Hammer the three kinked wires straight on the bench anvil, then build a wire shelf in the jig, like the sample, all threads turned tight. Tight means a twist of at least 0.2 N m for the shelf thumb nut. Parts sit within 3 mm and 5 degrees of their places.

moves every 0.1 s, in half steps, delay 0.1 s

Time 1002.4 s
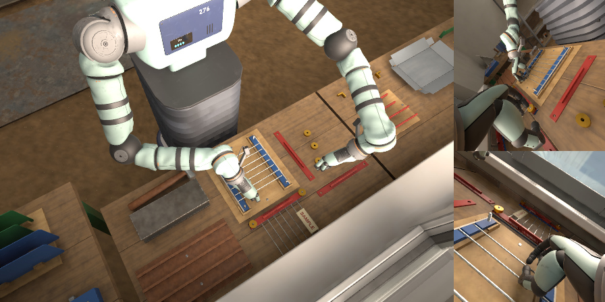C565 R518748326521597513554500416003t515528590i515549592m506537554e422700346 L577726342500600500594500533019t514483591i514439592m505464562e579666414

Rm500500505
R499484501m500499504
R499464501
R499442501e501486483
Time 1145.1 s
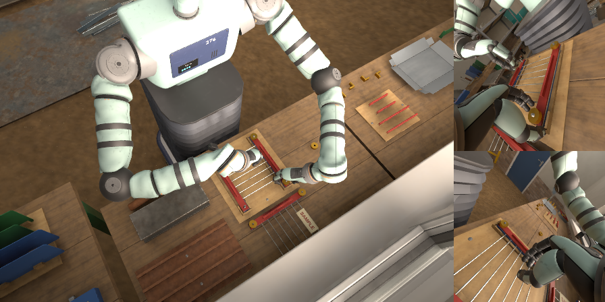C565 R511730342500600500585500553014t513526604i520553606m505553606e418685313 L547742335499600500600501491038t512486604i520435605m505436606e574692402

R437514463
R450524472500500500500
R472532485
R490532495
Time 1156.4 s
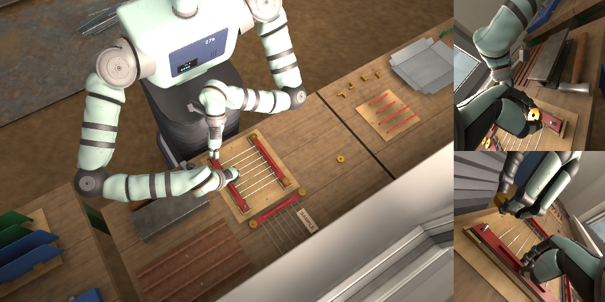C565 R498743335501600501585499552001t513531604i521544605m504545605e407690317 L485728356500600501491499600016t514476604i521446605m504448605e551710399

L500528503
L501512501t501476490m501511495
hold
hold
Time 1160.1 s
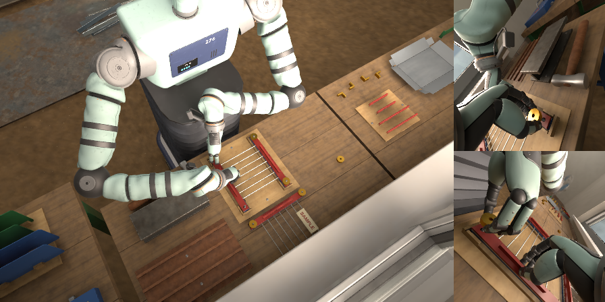C565 R498743336501600501585499552001t513531604i520544605m504544605e407690317 L486738356501600499489501599017t512476604i520446605m505448605e552712402

L500502503
L500504503
hold
hold
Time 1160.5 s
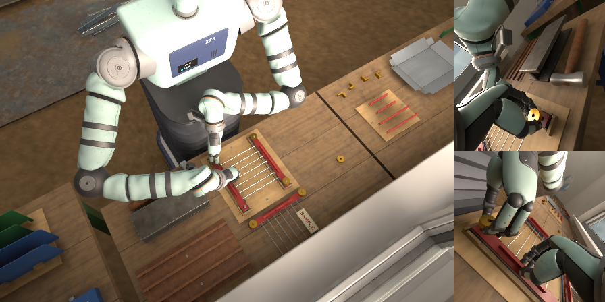C565 R498743336501600501585499552001t513531604i520544605m504544605e407690317 L486739356501600499489501599017t512476604i520446605m505448605e552712403

hold
hold
Ri497489495
hold
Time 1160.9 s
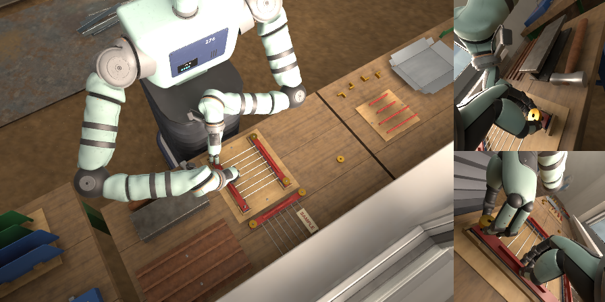C565 R498743335501600501585499552001t513531604i521544605m504544605e407690317 L486739356501600499489501599017t512476604i520446605m505448605e552712403

hold
hold
hold
hold
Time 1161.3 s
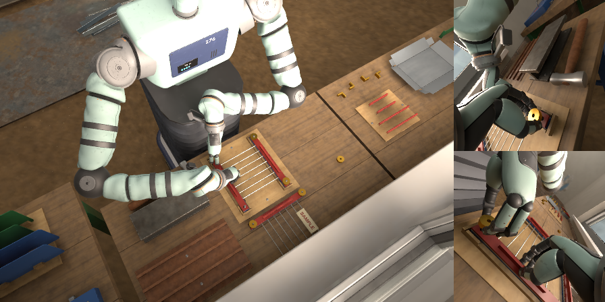C565 R498743335501600501586499552001t513530604i522543605m504544605e407690317 L486739356501600499489501599017t512476604i520446605m505448605e552712403

hold
hold
L501506501
L501514501500506500500
L499510501501538499500
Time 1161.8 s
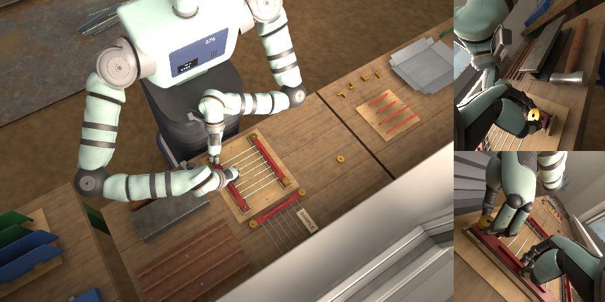C565 R498743336501600501586499552001t513530604i522543605m504544605e407690317 L486741356501600499490501599017t512476604i520446605m505448605e553712403

L501502501501574499500e576424474
L501498501503590500500
L501498501501584501500
L501496501500552503500
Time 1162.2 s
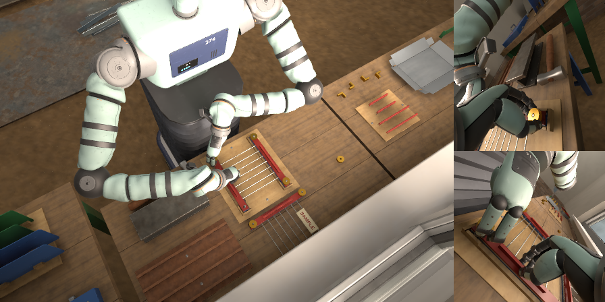C565 R498743336501600501586499552001t513530604i522543605m504544605e407690317 L485742356502600500535499594017t513476604i520446605m504448605e565699399

hold
Rt502519493i495489495 L500498503500504500500
hold
hold
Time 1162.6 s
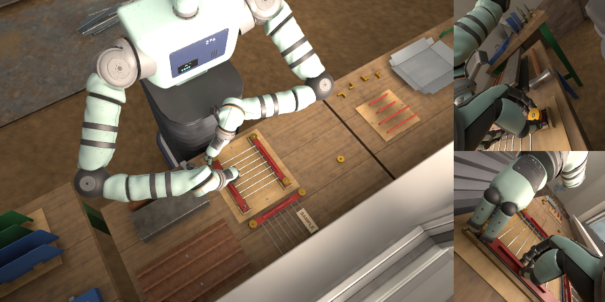C565 R498743335501600501586499552001t513530604i521543605m504544605e407690317 L485742356501600500555500583017t513476604i520446605m504448605e569694398

hold
hold
Li497515494m500511496
hold
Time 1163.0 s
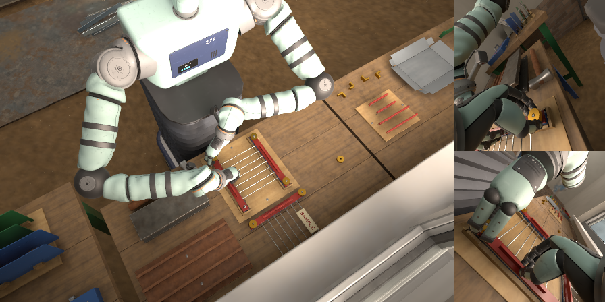C565 R498743335501600501585499552001t512531604i518544605m504544605e407690317 L485742356501600500555500583017t513476604i520446605m504448605e569694398

Lt501483495i498510497m500507498
Lt500496499i500503499m500502499
Lt500501500i501500500m500500499
Lt500501500i501499500m500499499
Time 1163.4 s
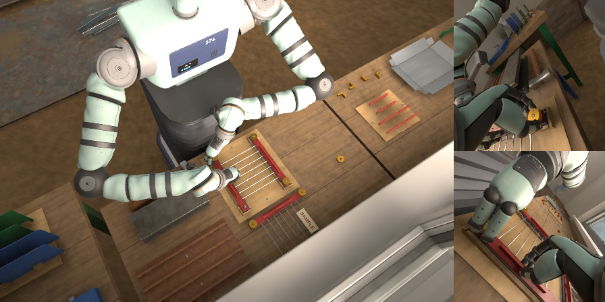C565 R498743335501600501585499552001t512531604i518544605m504544605e407690317 L485741356501600500556500583019t513477604i520445605m504447605e569694398

Lt500502500i500498500m500498500
Lt500502500i500498500m500498500
Lt500506500i500493500m501493500
Lt500511500i500488500m501485500
Lt500515500i500484500m501482500
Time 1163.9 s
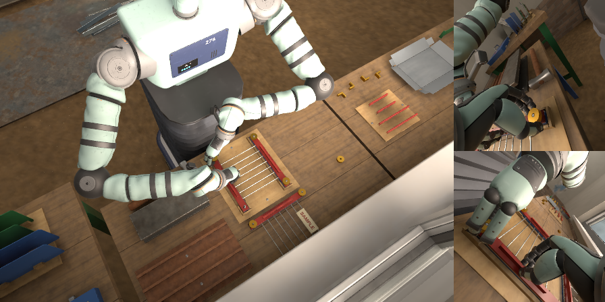C565 R498743335501600501585499552001t512531604i518544605m504544605e407690317 L485742356501600500555500583026t513481604i520441605m504443605e569694398

Lt500511500i500489500m501488500
hold
Lm500499500
hold
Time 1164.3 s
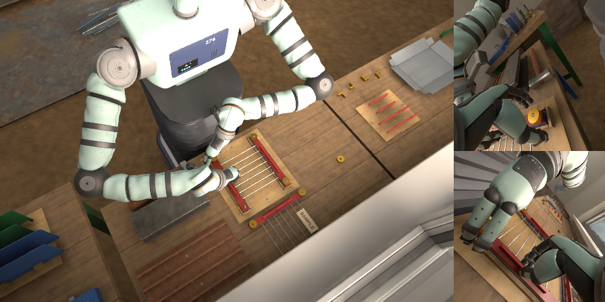C565 R498743335501600501585499552001t512531604i518544605m504544605e407690317 L485742356501600500556500583056t512495605i520426605m505427605e569694398

hold
L499498499
L493496490
L490496483501500501500
L492498483
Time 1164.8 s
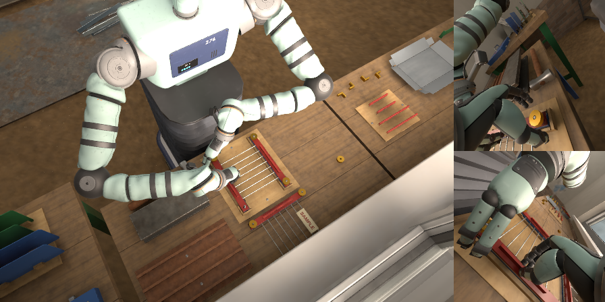C565 R498743335501600501585499552001t512531604i518544605m504544605e407690317 L484742354500600500555499583056t512495605i520426605m505427605e568694397

L500498479499496501500e495492491
L507496472499482501500
L507496469500472500500
Rt501518493i499489495 L496498474500478500500
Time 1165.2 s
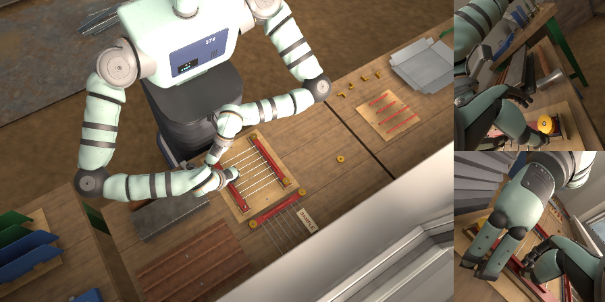C565 R498743335501600501585499552001t512530604i518543605m504544605e407690317 L485741348500600500545500589059t512498604i520426605m505427605e565694395

L485498481499488499500t501497500
L476498489t502495500
L472498501499498501500t505494501
L472496514
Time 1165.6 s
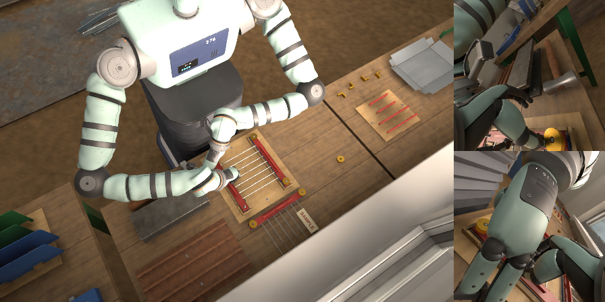C565 R498743335501600501585499552001t512530604i521543605m504544605e407690317 L481742345500600500540500591055t506494604i520426605m505427605e561695392

L479498524t510498501
L490498531t511503501
L503500533t509508500
L517500528t505511500
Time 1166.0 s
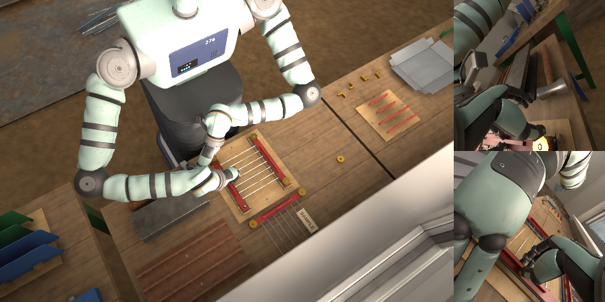C565 R498743335501600501585499552001t512531604i521543605m504544605e407690317 L479741350500600500540501592047t518486605i520426605m505427605e560697393

L525500518t500512500
L529500506t497511500
L527498494t495508499
L519498483t494504499
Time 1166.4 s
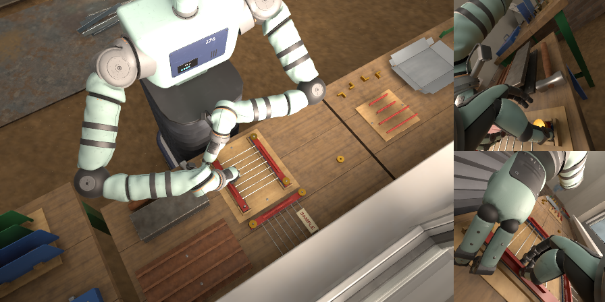C565 R498743335501600501585499552001t512530604i521543605m504544605e407690317 L483742351500600500540500592059t521498605i520426605m505427605e563697396

L511498476t493500500
L498498474t492497500
Rt502519492 L485496478t492494500
L475496487t495492500
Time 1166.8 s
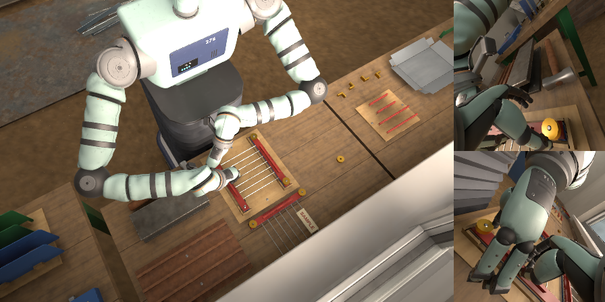C565 R498743335501600501585499552001t512530604i521543605m504544605e407690317 L484742346500600500540500592062t510501604i520426605m505427605e563696394

L472498499t500493500e480498483
L473496511t504494501e484500488
L478496520t509495501
L486498529t511498502
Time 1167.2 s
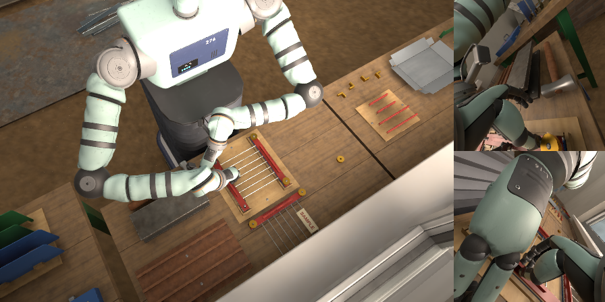C565 R499743335501600501585499552001t512530604i521543605m504544605e407690317 L480742346500600499540500591050t502489603i520426605m505427605e560696392

L496500534t513504502
Ri496488494 L510500532t513511502
L520502525t511517501
L529502514t505521500
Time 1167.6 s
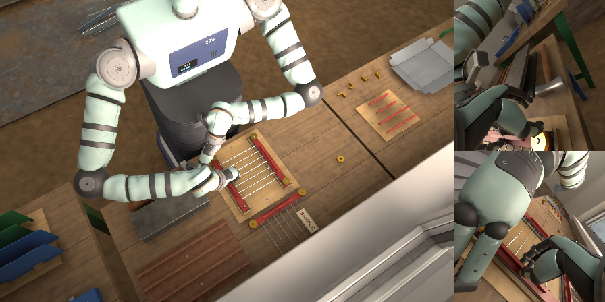C565 R498743335501600501586498552000t513531604i523543605m504544605e407690317 L480741351500600500540501592044t521483604i520426605m505427605e562697394

L530500500t498520499
L525498486t494514499
L514498477t493507499
Rt502519493i493488494 L500498476t495501500
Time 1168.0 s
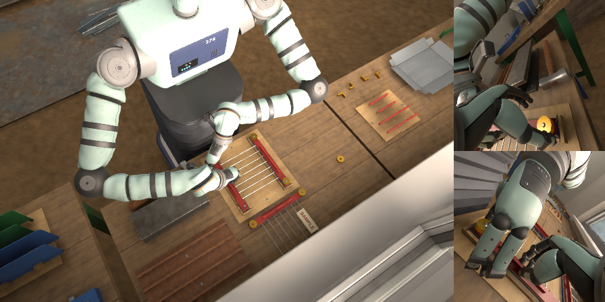C565 R498743335501600501586499552000t513530604i523543605m504543605e407690317 L485742348500600500540500592066t519505603i520426605m505427605e565695396

L488498478t494497500
L479498486t495494501
L473498494t497491501
L473498506t502490501
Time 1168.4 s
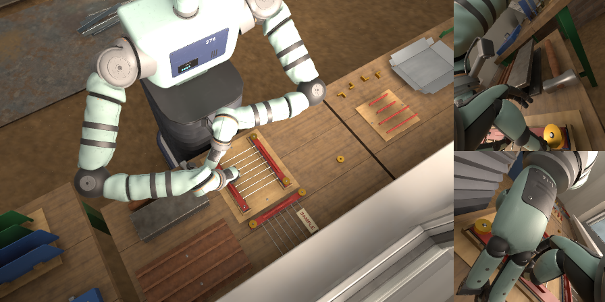C565 R499743336501600501586499552001t513529605i523542604m504543604e407690317 L482742345500600500540500591064t506503603i520426605m505427605e561695393

L475498517t507491501
L482498527t511493501
Rt502520492i493488494m501495497 L490498533t514497501
L498498534t517501502
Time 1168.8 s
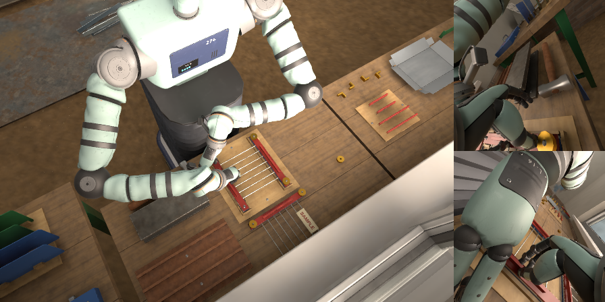C565 R499743335501600501586499552001t514529605i523542604m505543604e407690317 L480742348500600499541501591047t497486601i520426605m505427605e560697393

L504498531t520507503
Ri493487493m499497498 L500498524t522513503
L495498518t524519503
Lt526523502
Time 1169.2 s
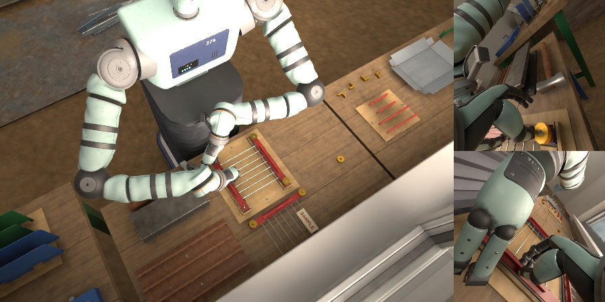C565 R499743335501600501586499552001t514530604i521543605m506544604e407690317 L482742350500600499541501591038t500477601i520426605m505427605e562697395

Ri497488494m500494497 Lt528526502
Lt529529501
Lt529530499
Ri499489495m499495498 Lt531523498
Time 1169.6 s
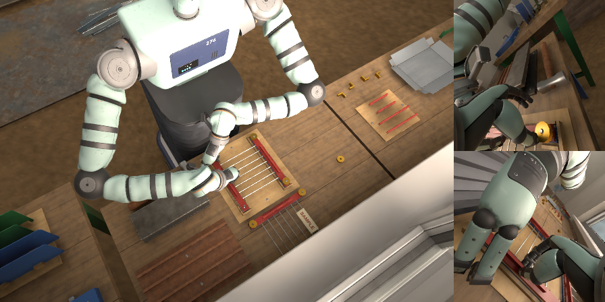C565 R498743335501600501585499552001t513530604i517543605m506544604e407690317 L482742351500600500541500591065t514504604i520426605m505427605e562697395

Lt515503498
Lt493491502
Lt487487503
L503498500t488489502
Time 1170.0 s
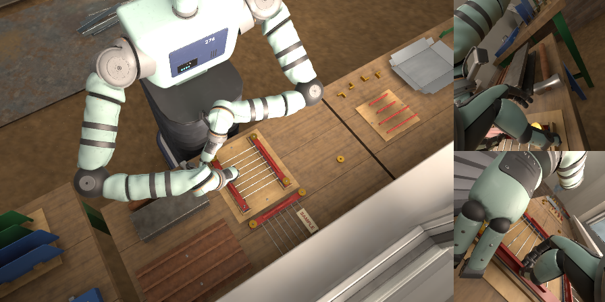C565 R498743336501600501585499552001t513531604i518544605m506544605e407690317 L481742352500600500540500591065t523504603i520426605m505427605e562698395

L503498500t492494500
Lt496497500
L500498500t496497500
Lt496497500
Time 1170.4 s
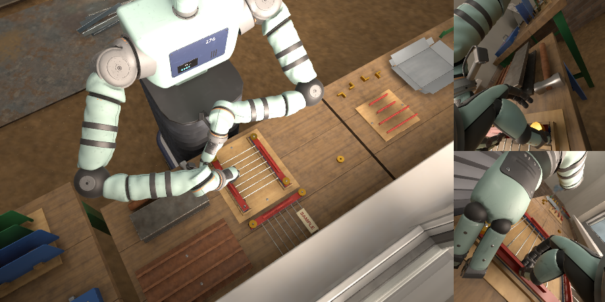C565 R498743335501600501585499552001t513531604i518544605m506544605e407690317 L481742352500600500540500592058t515497604i520426605m505427605e562698395

Lt495496500
hold
Rm499494497 Lt495495500
hold
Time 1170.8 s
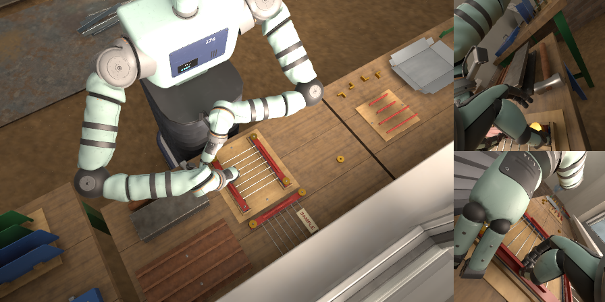C565 R498743335501600501585499552001t512531604i518544605m506544605e407690317 L481742352500600500540500592058t514497604i520426605m505427605e562698395

Lt495494500
hold
Lt495494500
hold
